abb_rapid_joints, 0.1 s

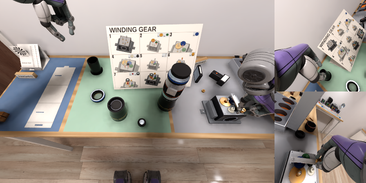R joints 108 78 -107 123 67 -108 162, 320 -410 117, 0 0 -100, -43 -90 0, 6, tips 14 36 124, 24 57 125, 7 58 125, -10 43 55. L joints 125 69 -87 115 90 -67 19, 481 220 323, 0 0 -100, -87 50 0, 11, tips 15 -28 124, 15 -65 126, 6 -44 74, -10 -40 66. Torso joints 469. Base. Head 0 57. Camera 138 0 523, 54 0 -84, 0 -100 0
T_ROB_R: MoveAbsJ [107.8,77.7,-107.3,122.9,66.9,-108.4,162.4], vmax, fine, tool0;
T_ROB_R: g_MoveTo 6.5;
T_ROB_R: Set_thumb [13.6,35.7,123.9];
T_ROB_R: Set_index [24.1,56.6,125.0];
T_ROB_R: Set_middle [6.7,57.8,125.0];
T_ROB_R: Set_ring [-9.9,43.1,55.3];
T_ROB_L: MoveAbsJ [124.9,68.8,-86.6,115.2,89.7,-67.0,19.0], vmax, fine, tool0;
T_ROB_L: g_MoveTo 11.1;
T_ROB_L: Set_thumb [15.1,-28.5,124.1];
T_ROB_L: Set_index [15.0,-65.3,125.5];
T_ROB_L: Set_middle [6.3,-43.7,74.0];
T_ROB_L: Set_ring [-9.9,-40.2,65.6];
Set_torso [468.7];
Set_base [0.0,0.0,0.0];
Set_head [0.0,57.1];

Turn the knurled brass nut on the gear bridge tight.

T_ROB_R: MoveAbsJ [107.9,77.8,-107.3,122.7,66.7,-108.4,161.5], vmax, fine, tool0;
T_ROB_R: g_MoveTo 0.0;
T_ROB_R: Set_thumb [18.5,53.1,117.5];
T_ROB_R: Set_index [21.9,48.7,122.1];
T_ROB_R: Set_middle [5.8,49.8,121.6];
T_ROB_R: Set_ring [-9.9,42.6,55.7];
T_ROB_L: MoveAbsJ [124.8,68.8,-86.6,115.2,89.7,-66.9,19.0], vmax, fine, tool0;
T_ROB_L: g_MoveTo 11.6;
T_ROB_L: Set_thumb [15.2,-27.8,124.1];
T_ROB_L: Set_index [14.8,-65.4,125.5];
T_ROB_L: Set_middle [6.2,-43.9,73.7];
T_ROB_L: Set_ring [-9.9,-40.4,65.4];
Set_base [-0.2,-0.1,0.0];
Set_head [0.1,57.1];
